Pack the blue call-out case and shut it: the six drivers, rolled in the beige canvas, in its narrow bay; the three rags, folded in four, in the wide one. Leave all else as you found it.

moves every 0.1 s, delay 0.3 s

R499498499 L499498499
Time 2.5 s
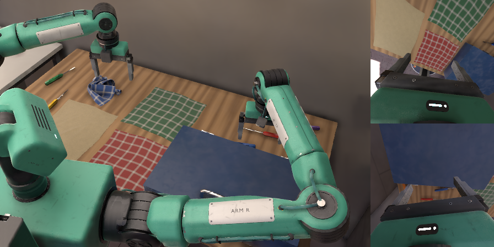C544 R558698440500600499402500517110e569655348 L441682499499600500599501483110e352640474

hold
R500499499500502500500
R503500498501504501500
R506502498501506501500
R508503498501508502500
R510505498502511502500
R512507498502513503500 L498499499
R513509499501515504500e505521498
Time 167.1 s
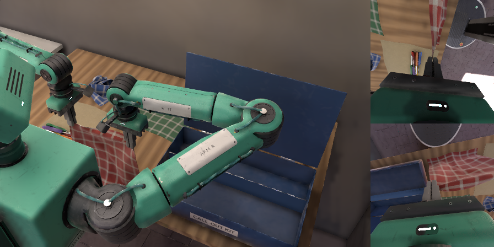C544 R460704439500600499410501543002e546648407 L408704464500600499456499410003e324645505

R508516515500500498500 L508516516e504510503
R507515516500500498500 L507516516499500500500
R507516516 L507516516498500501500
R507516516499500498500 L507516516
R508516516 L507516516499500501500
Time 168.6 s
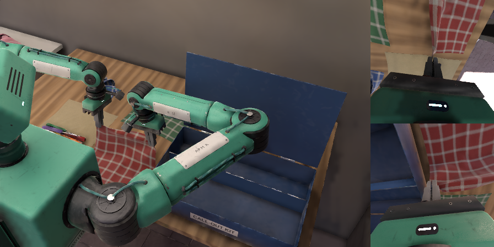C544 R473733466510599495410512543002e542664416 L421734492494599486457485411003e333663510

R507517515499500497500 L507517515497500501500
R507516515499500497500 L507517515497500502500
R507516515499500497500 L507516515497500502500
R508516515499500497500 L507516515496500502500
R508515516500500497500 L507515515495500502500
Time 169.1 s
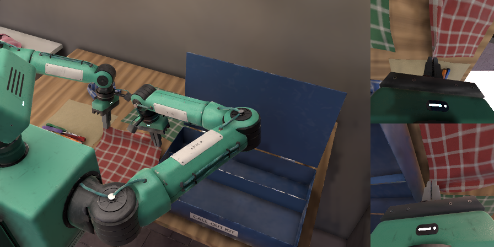C544 R477743475516598492411517543002e538668421 L425744500491597480458478412003e339669511

R507513514500500498500 L506513513496500502500
R506510512500500498500 L505510511497500501500
R504507509 L504507508497500501500e514505500
R502504506500500499500 L503504505e512503500
R501502502 L501501502
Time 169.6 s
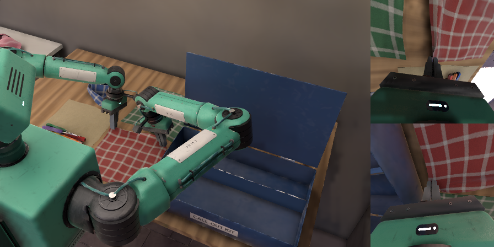C544 R481753484520597490412523542002e534672426 L429754509487595472459469414003e347676511

L500499500500500500500
R500498499
hold
hold
hold
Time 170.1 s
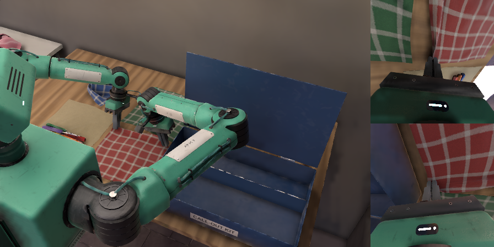C544 R483756487522597490413524542002e532674428 L431756512486594469459466415003e350677511

R500499499500500500516 L499498499500500500520
hold
hold
hold
hold
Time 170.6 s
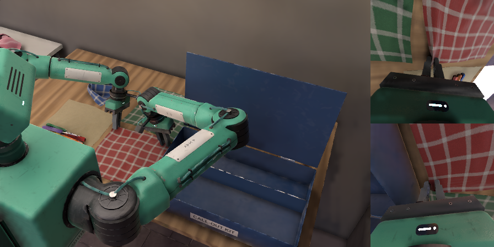C544 R483756487522597490413524542018e532674428 L431756512486594469459466415019e350677511

hold
hold
R499498499
R499498500
R499498500
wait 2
R499492500500500501500 L500496500501500500500
R499485501501500502505 L501494501502500499503
R499480501502502503500 L501491503503500498500
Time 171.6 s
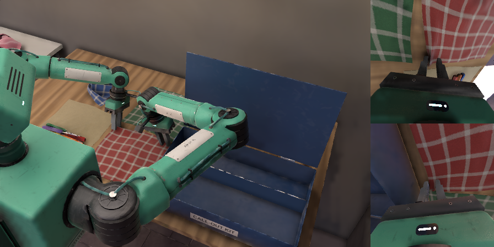C544 R483755487522597490413524542018e532674428 L431756512486594469459466415023e350677511

R498478500503505505506 L501489504504500498500
R496477499504508507500 L502487503505500498500
R494477498505511508506 L502487501506500498504
R494476498505512508500 L501486500507500497500
R493477497505513508500 L500486498507500497503
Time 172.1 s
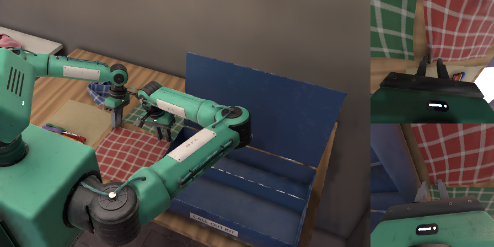C544 R482748488517598492413519546028e534671426 L431753513488596473458470414026e349675511

R493482495504514506500 L500487497506500497500
R493489493503514504503 L500487496506500497503
R493495491502515502500 L500487496506500497500
R493498489500516501500 L500487496506500497503
R493499488500516500500 L500487496506500497500
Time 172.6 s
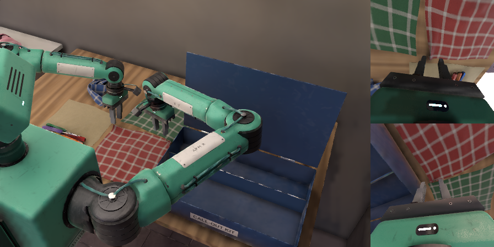C544 R478737487502600499425502566034e540668420 L432747513493599485457483411033e345671511

R493499488500516500500e502499500 L500488495506500498500e496490499
R493499488500516500500 L499490492505500498500
R494499489500516500503 L497491490504500498503
R493500489500515500500 L495494487
R493499489500515501500 L495496485501500500500
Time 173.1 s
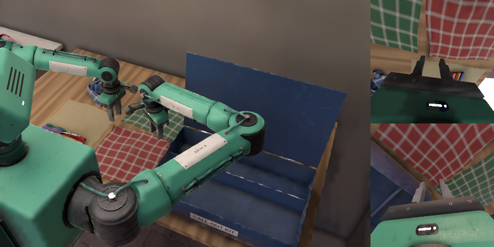C544 R475736481501600500447500585037e541668418 L432741511498600496456496410039e341666511

R493499488500516501500 L494497482
R494499488500516500500 L494497481
R493499488500516500500 L494497481
R493499489500516500503 L494498482500500500503
R493499489500516500500 L493498482
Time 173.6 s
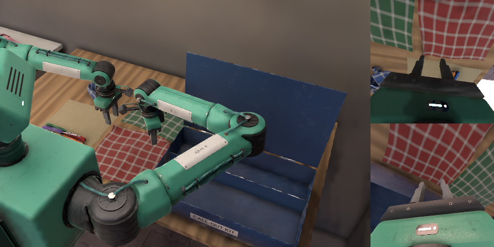C544 R471737476500600500475500597040e542669417 L430738504500600500456500410042e338664510

R493499489500516500500 L493498481
R493499488500516500500 L494498481e498498500
R493499488500516500500 L494498481
R493500488500515500500 L494497481
R493500488500515500503 L494498481
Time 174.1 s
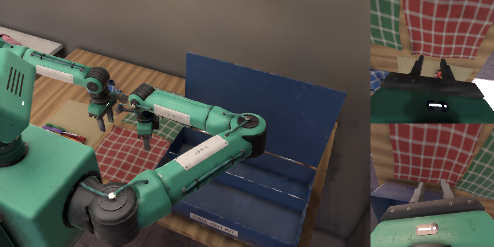C544 R467737470500600500506500600043e542669417 L426738495500600500456501410045e336664510

R494499490500514500500 L495498484
R495498492500511500500 L495498487
R496499494500508500500 L496498490
R497499495500506500500e500498501 L498498492
R498499497500504500500e501498500 L499498495
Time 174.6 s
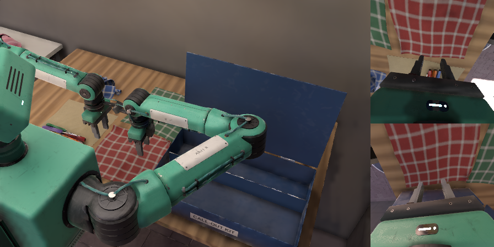C544 R464737464501600499534500594046e542670417 L423737485500600500456500410045e335663510

R500498498
hold
hold
R502506501501499500500 L501506500500499500500
R504514503 L501514502e504508501
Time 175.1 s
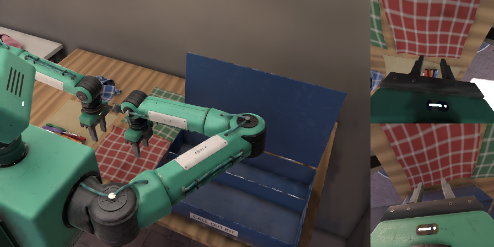C544 R463737463501600499544500590046e542669417 L421737482500600500456500410045e334663510

R507521504500498501500 L502521503500498500500e507511501
R509525505500497501500 L503525503500497500500
R509527506 L503527503
R508526505501498500500 L503526503500498500500
R507522504501498500500 L502522502500498500500
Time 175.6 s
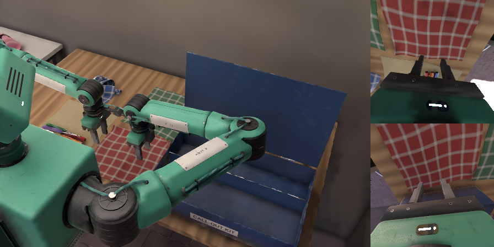C544 R464743464500600500542500591046e542672416 L422743483500600500458500409045e336665510

R506517503 L501516502500498500500
R503509502500499500500 L501508501
R501501501
hold
hold
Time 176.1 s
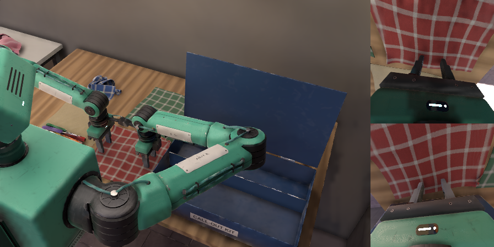C544 R469757467500600500539500592046e543680414 L424756485500600500462500408045e338673510

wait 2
R500499499 L500499499
R500500499 L500500499
R499501499
R499501499 L499500499
L499501499
R500500499 L499501499
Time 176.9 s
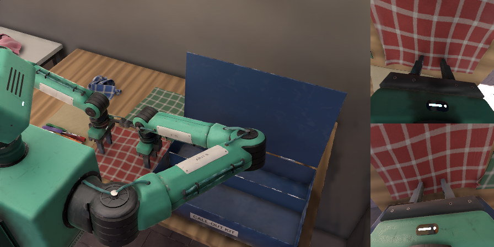C544 R469758467500600500538500593046e543680414 L424757485500600500462500408045e339674511

R500501499 L500500499
R500501499 L500500499
R500500499500500500484 L500500499500500500490
L500500499500500500490
R500500499 L500501499500500500490
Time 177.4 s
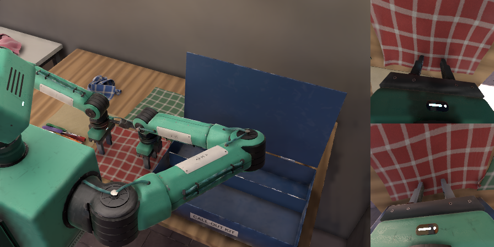C544 R469759467500600500538500593046e543681414 L424758485500600500462500408045e338675510

hold
hold
R500501499 L499500500
hold
hold
